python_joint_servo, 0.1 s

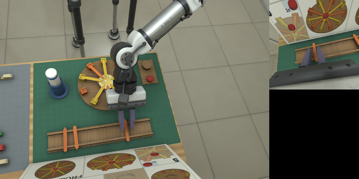R joints -36 105 109 112 128 54 -85, 828 -150 48, 65 -12 -75, -18 -98 0, 19. Torso joints 569. Camera 980 -266 694, -36 25 -90, 35 93 12
arm.servo_j([-0.632, 1.838, 1.907, 1.948, 2.228, 0.938, -1.478])
arm.gripper.move(0.019)
torso.move(0.569)

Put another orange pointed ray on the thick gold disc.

arm.servo_j([-0.614, 1.796, 1.933, 1.913, 2.268, 0.929, -1.480])
